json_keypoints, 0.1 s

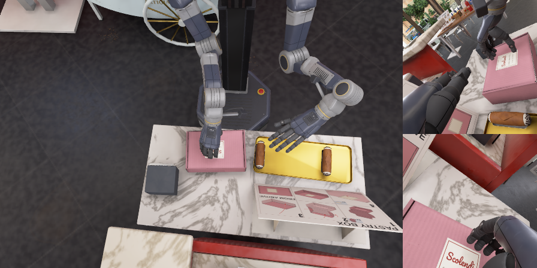R 538 -39 111, -7 1 -100, 99 -10 -7, 66, tips 15 8 125, 21 90 125, 4 88 125, -13 87 122, -28 89 109. L 498 234 191, 12 -16 -98, -57 80 -20, 30, tips 56 -104 74, 27 -144 97, 5 -153 102, -18 -145 98, -40 -123 85. Base. Camera 866 39 1195, -32 -12 -94, -10 99 -10
{"right": {"points": [545.9, -40.5, 231.1, 495.3, -34.9, 114.3, 580.2, -43.7, 108.5], "thumb": [15.2, 8.0, 124.7], "index": [21.4, 89.6, 125.4], "middle": [4.0, 87.5, 125.4], "ring": [-12.7, 86.8, 121.6], "little": [-27.9, 88.8, 109.2]}, "left": {"points": [484.1, 253.4, 308.8, 484.2, 254.2, 186.2, 512.4, 214.6, 196.0], "thumb": [55.8, -104.0, 74.2], "index": [26.7, -143.8, 96.6], "middle": [4.6, -153.2, 101.9], "ring": [-18.1, -144.7, 97.8], "little": [-40.0, -122.8, 85.3]}, "base": [0.0, 0.0, 0.000]}

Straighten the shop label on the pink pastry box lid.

{"right": {"points": [531.0, -67.2, 269.7, 473.1, -61.0, 153.5, 571.9, -71.5, 146.4], "thumb": [15.3, -0.5, 124.0], "index": [21.4, 93.9, 125.4], "middle": [3.9, 94.2, 125.3], "ring": [-12.6, 94.6, 121.4], "little": [-27.9, 95.5, 106.3]}, "left": {"points": [484.5, 253.9, 308.4, 484.6, 254.6, 185.8, 512.7, 215.1, 195.6], "thumb": [55.8, -104.3, 74.3], "index": [27.4, -144.5, 96.0], "middle": [3.9, -153.7, 101.4]}, "base": [-0.2, 0.1, 0.000]}
